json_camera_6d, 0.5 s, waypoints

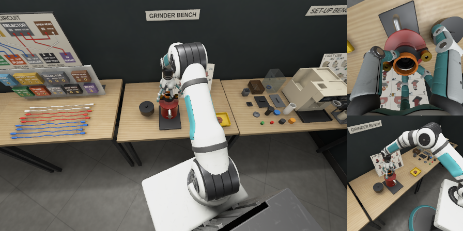R -35 -150 1049, 0 58 82, -39 -75 53, 53, tips 0 -34 146, 88 -29 145, 21 28 146, -20 27 146, -89 -29 145. Base. Camera 1007, 0 -58 -82
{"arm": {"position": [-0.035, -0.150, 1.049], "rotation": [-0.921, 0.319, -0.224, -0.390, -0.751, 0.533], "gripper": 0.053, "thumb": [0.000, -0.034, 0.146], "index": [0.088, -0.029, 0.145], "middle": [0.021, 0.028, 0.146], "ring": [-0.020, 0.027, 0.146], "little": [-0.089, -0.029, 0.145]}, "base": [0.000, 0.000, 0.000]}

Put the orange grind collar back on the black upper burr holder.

{"arm": {"position": [-0.035, -0.145, 1.056], "rotation": [-0.999, 0.033, -0.021, -0.039, -0.814, 0.580], "gripper": 0.038, "thumb": [0.000, -0.026, 0.143], "index": [0.089, -0.029, 0.145], "middle": [0.017, 0.021, 0.143], "ring": [-0.017, 0.022, 0.144], "little": [-0.090, -0.029, 0.145]}, "base": [0.000, 0.000, 0.000]}
